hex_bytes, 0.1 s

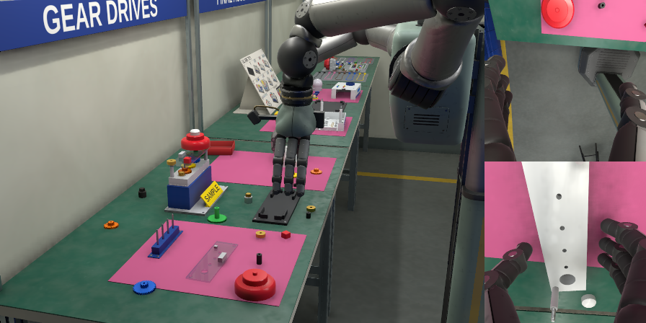R 166 606 1938, 0 100 0, -100 0 8, 79, tips 0 -49 145, 23 48 147, 0 48 147, -23 48 147. L 103 380 1049, 0 100 0, 27 0 96, 126, tips 0 76 145, 23 -74 147, 0 -74 147, -23 -74 147. Base. Camera 642, 0 32 95, 100 1 0

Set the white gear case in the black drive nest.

8048018338008008005D7800800800800800800800800800800800800800800800800800800000800800800800800800800800800800800800800800800
